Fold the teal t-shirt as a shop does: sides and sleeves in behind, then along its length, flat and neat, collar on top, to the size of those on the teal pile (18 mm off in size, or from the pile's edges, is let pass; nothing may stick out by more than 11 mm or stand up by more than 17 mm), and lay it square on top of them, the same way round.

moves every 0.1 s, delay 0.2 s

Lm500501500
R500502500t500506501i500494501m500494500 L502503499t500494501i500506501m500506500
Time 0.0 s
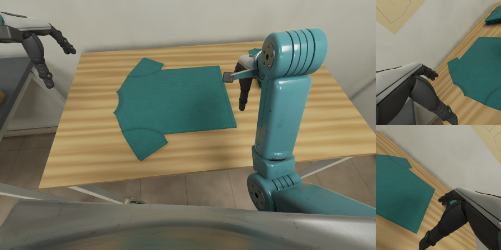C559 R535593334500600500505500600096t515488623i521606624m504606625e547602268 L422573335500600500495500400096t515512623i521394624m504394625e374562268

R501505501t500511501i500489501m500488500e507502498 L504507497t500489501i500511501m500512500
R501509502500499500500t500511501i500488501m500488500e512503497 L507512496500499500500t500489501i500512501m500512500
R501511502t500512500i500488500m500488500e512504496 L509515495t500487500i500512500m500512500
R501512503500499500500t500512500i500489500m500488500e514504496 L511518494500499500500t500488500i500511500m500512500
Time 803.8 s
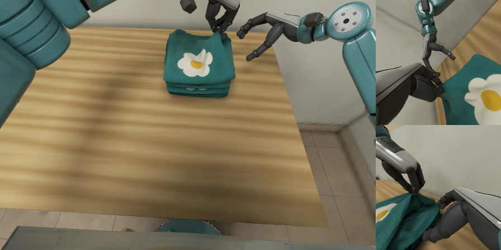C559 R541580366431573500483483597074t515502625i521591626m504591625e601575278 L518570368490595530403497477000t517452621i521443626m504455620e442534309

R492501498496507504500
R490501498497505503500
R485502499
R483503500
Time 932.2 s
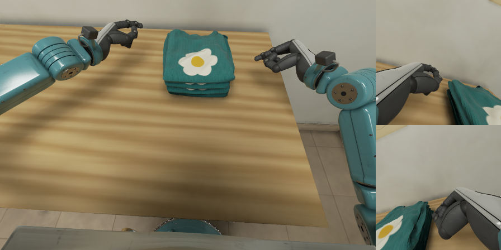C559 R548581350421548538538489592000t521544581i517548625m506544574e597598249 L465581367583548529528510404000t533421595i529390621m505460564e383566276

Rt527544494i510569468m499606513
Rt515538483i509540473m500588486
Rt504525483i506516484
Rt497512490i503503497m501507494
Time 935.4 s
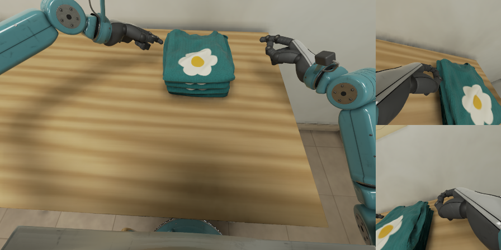C559 R548581350421548538538489592000t533578594i529610621m505540564e597598249 L476583362583552482505460408000t533422594i529390621m505460564e392554290

L501501500
hold
hold
L501501500
L502502500
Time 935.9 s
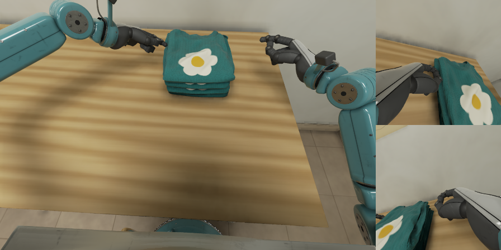C559 R548581350421548538538489592000t533578594i529610621m505540564e597598249 L479585361583553482505460408000t533422594i529390621m505460564e393555291

L503503500
L503502500
L503502500
L503501500
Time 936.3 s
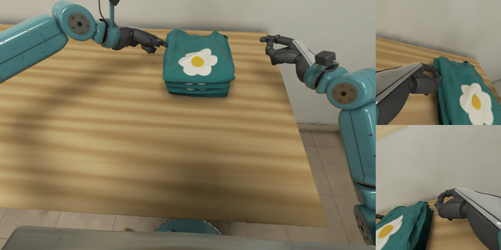C559 R548581350421548538538489592000t533578594i529610621m505540564e597598249 L480585361583553482505461408000t533422594i529390621m505460564e394555291

L504501499i499501501
L505500499
L506500500
L505500500
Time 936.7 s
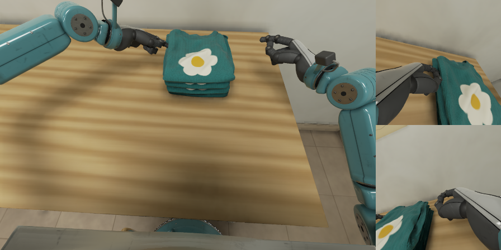C559 R548581350421548538538489592000t533578594i529610621m505540564e597598249 L481586361583553482506461408000t533422594i529390621m505460564e394556292

L505500500e501497502
L505500499
Li500500499
hold
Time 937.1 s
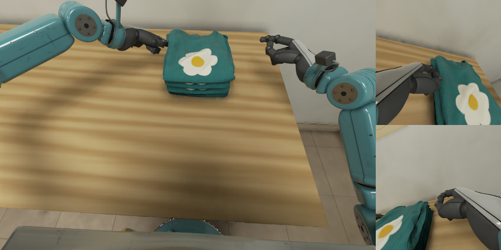C559 R548581350421548538537489592000t533578594i529610621m505540564e597598249 L484586361583553483506461408000t533422594i529391622m505460564e395555293

hold
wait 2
L500501500
L501502501
L502502501i500500501
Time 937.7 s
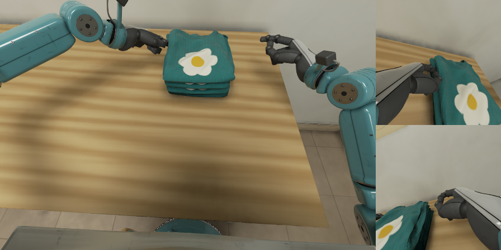C559 R548581350421548538538489592000t533578594i529610621m505540564e597598249 L484586361583553482506461408000t533422594i529390621m505460564e396555293

L504502501
L504501501i500499500
L504501501i499499500
L505501500
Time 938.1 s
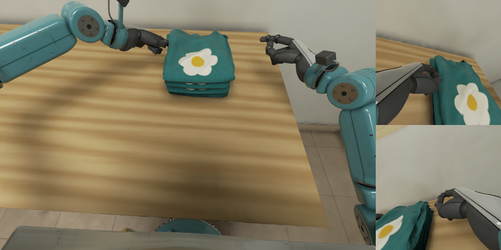C559 R548581350421548538538489592000t533578594i529610621m505540564e597598250 L485586361583552483506461408000t533422594i529391622m505460564e396555293

L505501500
L504501501
L504501501
hold
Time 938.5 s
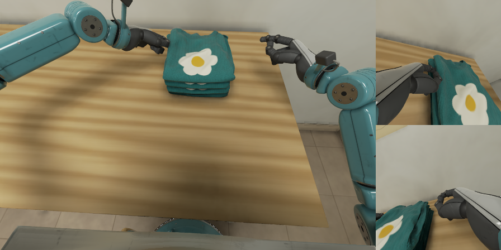C559 R548581350421548538538489592000t533578594i529610621m505540564e597598249 L486586362583553483506461408000t533422594i529390622m505460564e397555294

Li499500499
hold
Li498500499
hold
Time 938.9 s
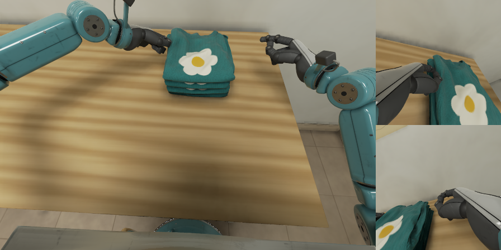C559 R548581350421548538538489592000t533578594i529610621m505540564e597598249 L487586362583553483506461408000t533422594i529390622m505460564e398555294

L500499500
L500497500i498500501
L500495500
L499495500
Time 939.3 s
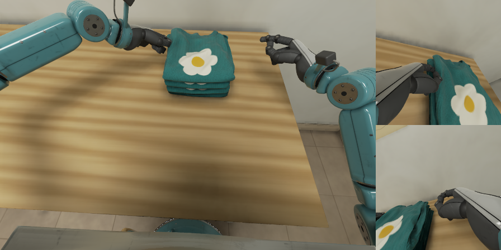C559 R548581350421548538538489592000t533578594i529610621m505540564e597598249 L487586362583553483506461408000t533422594i528390620m505460564e398555294

L497495501i501501500
L496497501
L494498501
L492499500i501500500
